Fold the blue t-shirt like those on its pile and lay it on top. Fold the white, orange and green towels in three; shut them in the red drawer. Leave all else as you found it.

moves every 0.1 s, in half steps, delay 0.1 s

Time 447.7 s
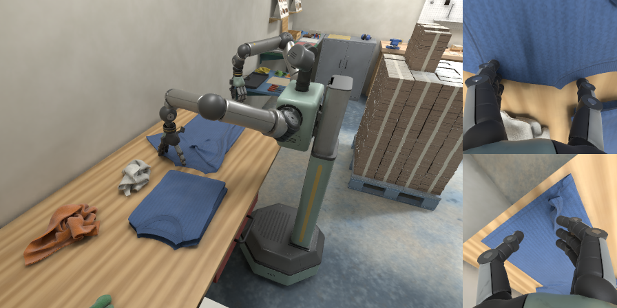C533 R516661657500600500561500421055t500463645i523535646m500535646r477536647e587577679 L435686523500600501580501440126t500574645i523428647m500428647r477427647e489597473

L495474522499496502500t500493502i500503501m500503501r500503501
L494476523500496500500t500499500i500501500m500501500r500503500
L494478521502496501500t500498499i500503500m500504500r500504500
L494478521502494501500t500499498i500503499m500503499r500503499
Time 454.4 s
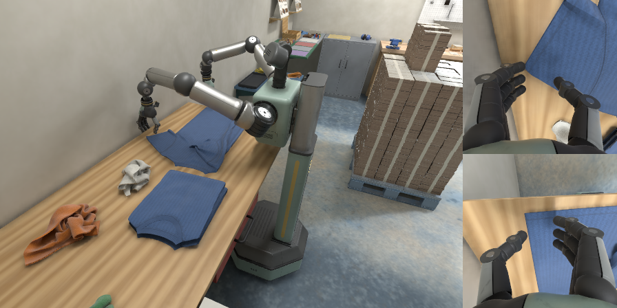C533 R468678681504600499593496464044t500469645i523530647m500530646r477530647e539585681 L396678574496600502591504458048t500533645i523468647m500468647r477468647e457596526

R507518495 L507518495
R505516497 L505516497498500499500
R505516497e491520508 L505516497
R504518498 L505518497
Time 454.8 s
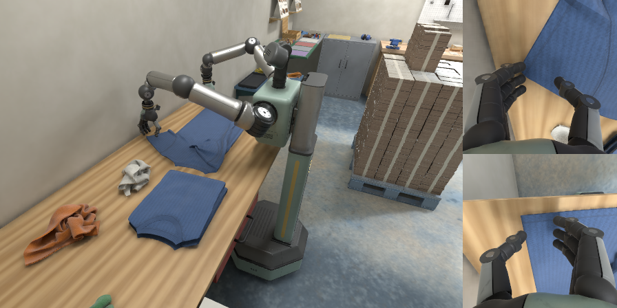C533 R469682680505600498593495464044t500468645i523530647m500530646r477530647e539587682 L397682573497600502590504458048t500534645i523469647m500468647r477469647e456598524

R501518498 L505518497
R501516498 L504518498
R501518498 L501518498e498508509
R503518500 L501518498
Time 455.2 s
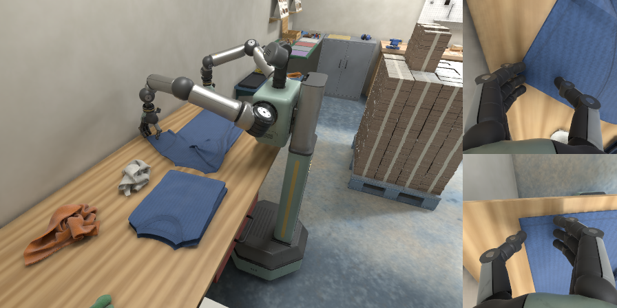C533 R469686680505600498593495464044t500468645i523530647m500530646r477530647e538590684 L397686573497600501591503458048t500534645i523469647m500468647r477469647e455600523

R503514500e491518505 L503512500
Re492516504
hold
Li500499500
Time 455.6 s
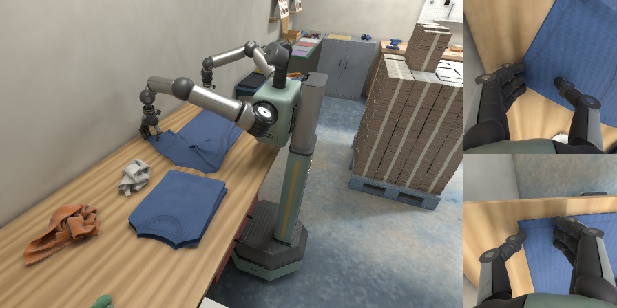C533 R469689680504600498593495464044t500468644i523530647m500530646r477530647e538592685 L397688573497600501591503458047t500533645i523469647m500469647r477469647e455600524

Rt500499501
R504504498 L503506500i500501500
R505504497500500497500t500503500i500498500m500498500r500497500 L504506498t500496500i500503500m500502500r500502500
R507504498t500508499i500495499m500496499r500495499 L507506498t500492499i500505499m500504499r500505499
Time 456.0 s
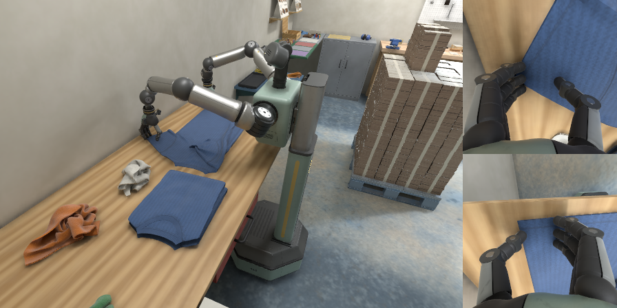C533 R469689680504600498593496464044t500468645i523530647m500530646r477530647e538592685 L397688573497600501591503458047t500533644i523468647m500469647r477469647e455600524

R508504496t500511498i500494499m500494499r500494499 L508506496t500489498i500506499m500506499r500506499
R510504497t500511498i500494499m500494499r500495499 L508506496t500490498i500506499m500506499r500506499
R508502496t500508498i500495499m500495499r500495499 Lt500491498i500506499m500506499r500505499
R508502496500500497500t500506499i500495500m500495500r500495500 L505504497502500501500t500493499i500505500m500505500r500505500
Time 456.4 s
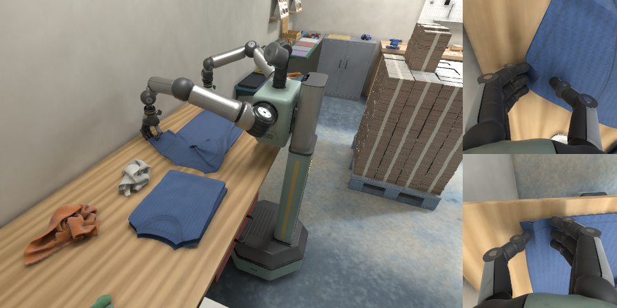C533 R470689680505600498593495464029t500478643i523524646m500525646r477524646e538592686 L399689573497600501591503458032t500524643i523474646m500474646r477475646e455600522

R508500496t500505500i500495500m500495500r500495500 L507504495t500494500i500505500m500505500r500504500
R508500496t500504500r500496500 L508502493t500495500i500504500m500504500r500504500
R507500498498500499500t500504500i500496500m500496500r500496500 L508502496t500496500i500504500m500504500r500504500
R507500498t500504500i500496500m500496500r500496500 L507502495t500496500i500505500m500504500r500504500
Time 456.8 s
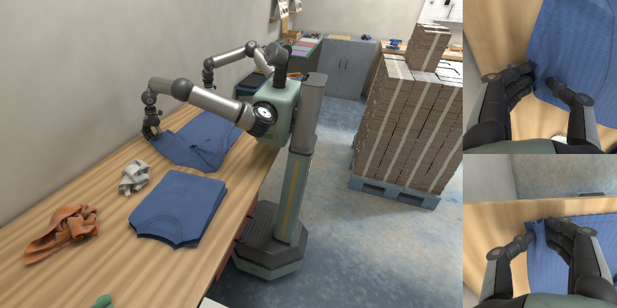C533 R471689679506600498593494464019t500483642i523519645m500519645r477519645e539592686 L400689572496600502590504458021t500518642i523479645m500479645r477480645e455600520

Rt500504500i500496500m500496500r500496500 L507502495t500496500m500504500r500504500
R505500497t500504499m500496499r500496499 L508502496500500503500t500496500i500504500m500504500r500504500
R507500498501500498500t500504499i500496499m500496499r500496499 L508502496t500496500i500504500m500504500r500504500
R507500498t500504499 L507502495t500496499m500504499r500504499
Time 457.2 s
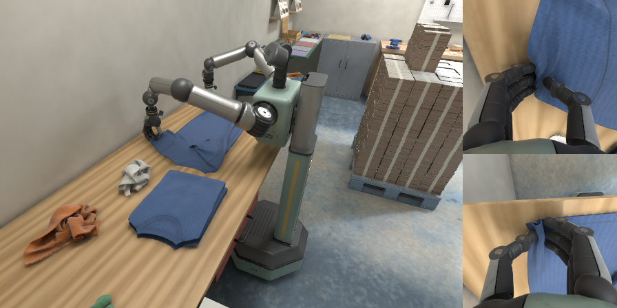C533 R472689679506600497593493464011t500487642i523515645m500515645r477515645e539592686 L401689572495600502590505458013t500514642i523484645m500483645r477484646e455599518

R505500497498500499500m500497500 L507502495t500496499i500504499m500504499
R505500497i500498500r500498500 L508502496r500503499
R507500498t500503500 L509502495i500503500m500503500
R507498498i500498501m500497500 Lt500498500r500502500
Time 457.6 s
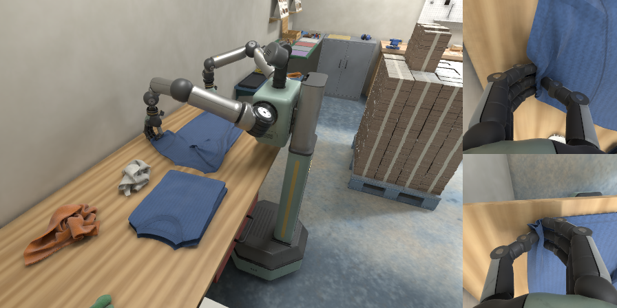C533 R473689678507600497593492464007t500489641i523512644m500513645r477512645e539592686 L402689571495600502590505458006t500510641i523487644m500487645r477488645e455599516

Ri500498500r500498500 Lt500498500i500502500m500502500r500502500
Rt500503499m500497499 Li500502500m500502500
R501500498t500503499i500498500m500496499r500497500 L502502497t500498500i500502500m500503500r500502500
Rt500503499 Lt500498500i500502500
Ri500498500 Lt500497500i500502500m500503500r500502500
Rt500503500i500498500r500498500 Li500502500
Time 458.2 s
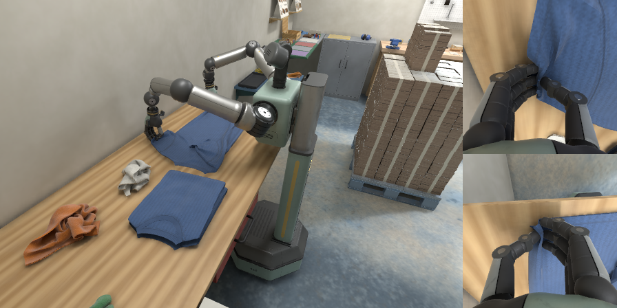C533 R474689678507600497593492464002t500492641i523509645m500512645r477509645e540592687 L402689571495600502590506458002t500508642i523490645m500489645r477491645e455599516

Rm500496499 Lt500497499i500502500m500504499r500502500
Ri500498500 Lt500497499i500502500
Rt500503499m500495499r500498500 Li500502500r500502500
Rt500504499i500498500 Lt500496499i500502500m500505499
Rm500494499
Ri500498499r500497499 Li500502500
R501500498i500497499 L502500497r500501500
R501496498t500504498m500494498 L504492498m500506499
R501492498 L507486498t500496499
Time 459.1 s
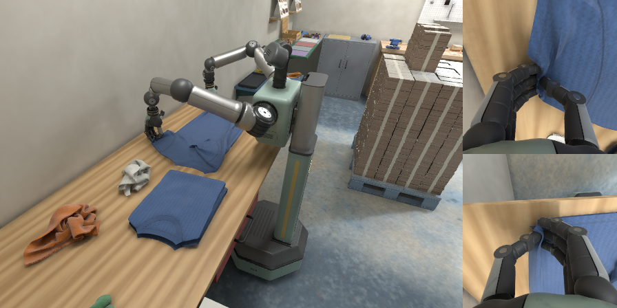C533 R474689678507600497593492464001t500493642i523507645m500512647r477507645e540592687 L402689571495600502590505458001t500507642i523493645m500489646r477493645e455599516

R504490498t500505498 L507480498i500502500r500502500
R505488497 L505478497t500495498m500506498
R504488498 L507480498
R503488500m500493498 L507482498t500495498i500502500m500507498r500502500
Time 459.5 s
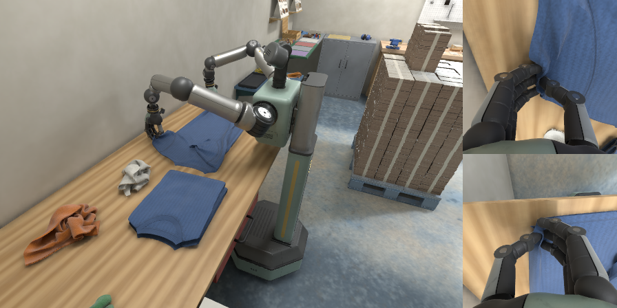C533 R474687678507600497593492464001t500493642i523505644m500512647r477506645e541591687 L403685571495600502590505458000t500507643i523494645m500489647r477495645e456597515

R503488500 L504480498
R504490498 L504480498t500494498i500502499
R505490497r500498499 L506480499m500508498
R502490497i500499500 L507484498
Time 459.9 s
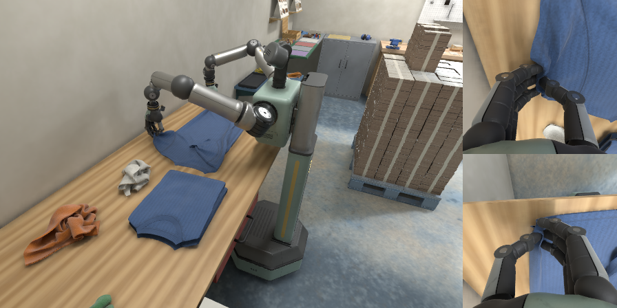C533 R475685678507600497593492464001t500493642i523505644m500511647r477506645e541590687 L404681571495600502590505458000t500507643i523496645m500489647r477496645e457595515

L504490498
Li500501500r500501500
Rr500498500 Lt500494497
hold
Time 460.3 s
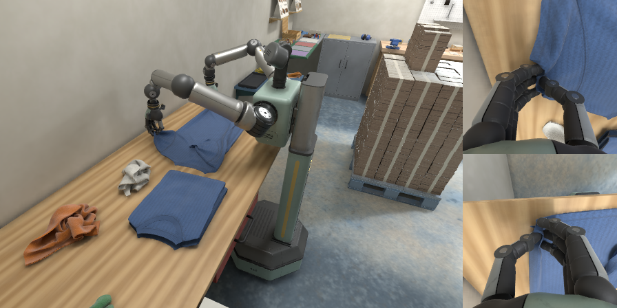C533 R475684678507600497593492464001t500493642i523505644m500511647r477506645e541590686 L404679571495600502590505458000t500506643i523497644m500489648r477497645e457594514

Lm500509497
Li500501500
Rt500505498
R503498500
Lr500501500
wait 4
R505496497503500505500 L512478494502500504500
R508494496506500512500 L522458492502500507500e513474474
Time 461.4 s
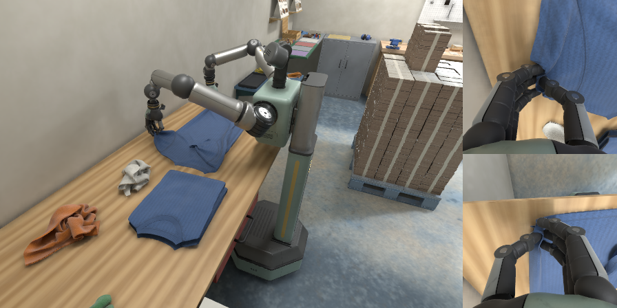C533 R475684678507600497593492464001t500493642i523505644m500512647r477505645e542590686 L404679571495600502590505458000t500506643i523498645m500489648r477498645e457594514

R511492496506500515500 L527450488504500508500e515470471
R512494497506500515500 L530452488502500507500e515474471
R510496497508500516500 L530458488503500505500e514480470
R507494495506500518500 L530462488503500505500
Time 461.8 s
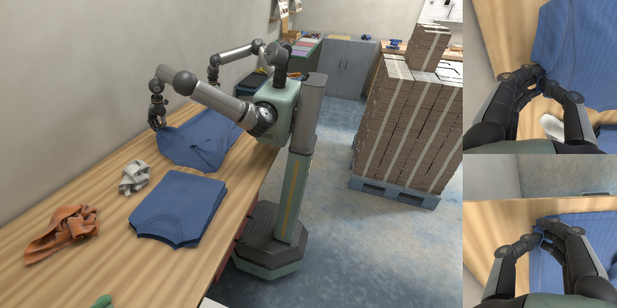C533 R476683677497600501593503464001t500493642i523505644m500512647r477505645e549589690 L409670569490599504590511458000t500506643i523498645m500489648r477498645e461587506

R509494495506500518500 L537464486504500508500
R512494494506500518500 L541466484503498510500
R512496494508500516500e532516521 L544470484504500508500
R511494496508500516500e528522520 L545476482504500508500e523480462
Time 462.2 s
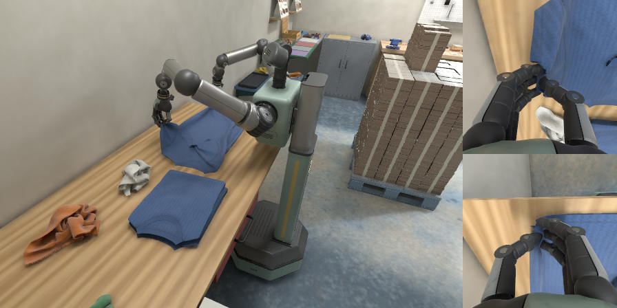C533 R478682676484599506592517465001t500493642i523505644m500511647r477505645e557591694 L417662566484598507589518459000t500506643i523498645m500489648r477498645e464584497

R511496496508500516500 L548478482504500508500e530472465
R511496496508500516500 L548480482502500507500e527480466
R509496495506498515500 L549484480502500507500e520492465
R509496495506500515500 L549488480502500507500e516498464
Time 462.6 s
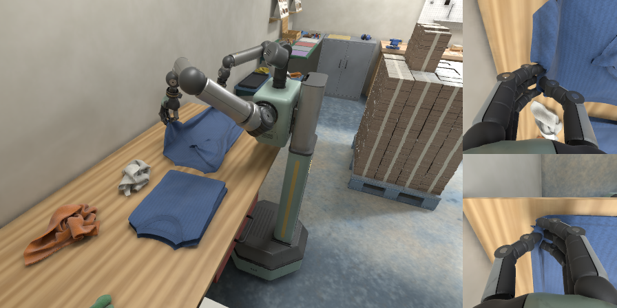C533 R480681676472595512589530466001t500493642i523505644m500511647r477505645e564594698 L427657563477597509588524459000t500506643i523498645m500489648r477498645e470579488

R509498495506500515500 L549490480502500507500e516500464
R508498496506500512500 L547494483503500505500e515500468
R505498497504500508500 L529496490502500504500
L509498495t500493498
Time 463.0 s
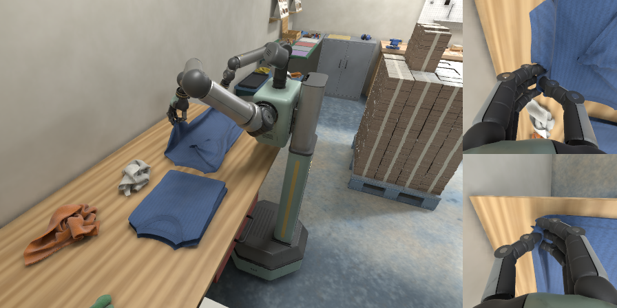C533 R481681675462591516585541468001t500493642i523505644m500511647r477505645e570596700 L437655559472595512586530460000t500506643i523498645m500489648r477498645e475579479

hold
Lt500493497
Li500501500m500510496r500501499
Lt500493497
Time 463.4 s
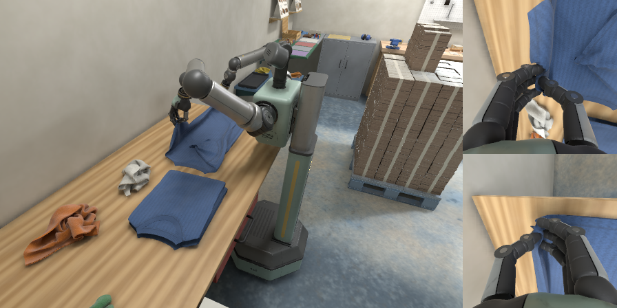C533 R481681675461591516585542468001t500493642i523505644m500511647r477505645e570596700 L438655558471595512586531460000t500505643i523498645m500489648r477498645e475579479

R500498500 L500498500 B499500500
R496498502 L496498502 B497500500
R493498502 L493498502m500511496 B495500500
R493498502 L493498502 B494500500
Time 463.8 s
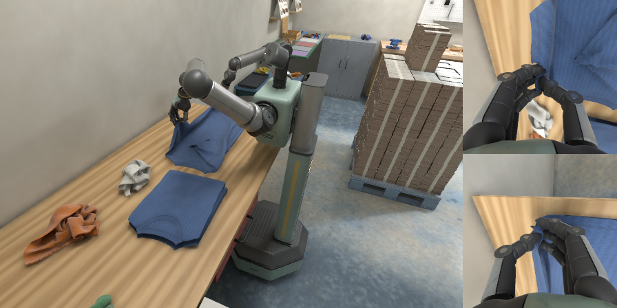C533 R481681675461591516585542468001t500493642i523505644m500511647r477505645e570596700 L438655559471595512586531460000t500505643i523498645m500488648r477499644e475579479

R490498503 L492500504 B494500500
R486498504 L488500506 B493500500
R485498506 L483500505 B491500500
R485498506 L483498505 B490499500
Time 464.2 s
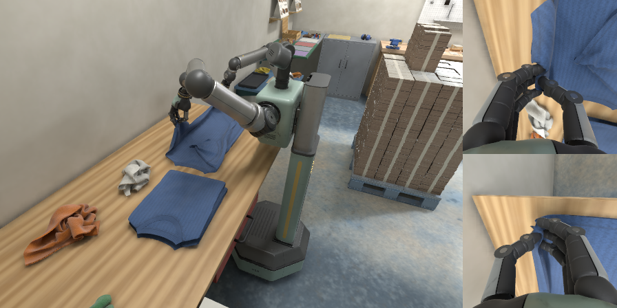C533 R481681675461591516585542468001t500493642i523505644m500511647r477505645e571596698 L438655559471595512586531460000t500505643i523498645m500488648r477499644e477579480

R482496506 L485496506 B490499500
R481498508 L481498508 B489500500
R478500508 L477500510 B487500500
R477498507 L475498508 B486499500
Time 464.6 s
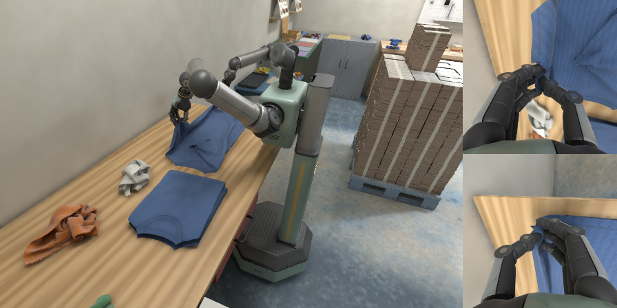C533 R481681675461591516585542468001t500493642i523505644m500511647r477505645e572596696 L438655559471595511586531460000t500505643i523498645m500488648r477499644e480579480

R475496508 L477496510 B486499500
R476498511 L477496510 B486500500
R473500512 L474500510 B485500500
R473498509 L471500510e493498522 B484500501
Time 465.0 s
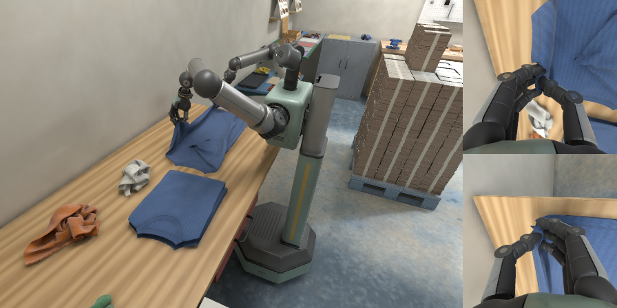C533 R481681675461591516585542468001t500493642i523505644m500511647r477505645e574596693 L438655559471595511586531460000t500505643i523498645m500488648r477499644e484579482

R471498510 L471498510e494496523 B484499501
R473498512 L471496510e491500524 B484499500
R473498512 L472498513e491504524 B483499500
R473498512e474496487 L472500513e490504525 B483500500
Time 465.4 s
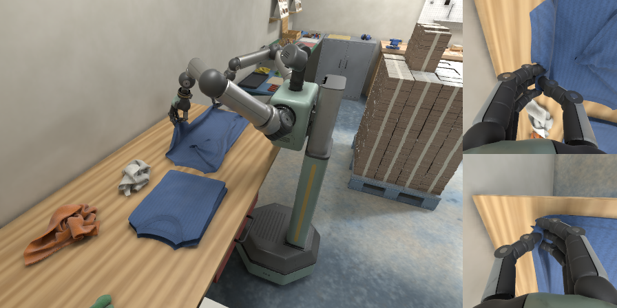C533 R480681675461591516585542468001t500493642i523505644m500511647r477505645e576596689 L437655558471595511586531460000t500505643i523498645m500488648r477499644e489579483

R471498510 L473498509e491504524 B484500500
R468496511 L470498509e490502525 B484500500
R471498510 L471500510e490504525 B483499500
R471498510 L471498510e492506527 B483499500
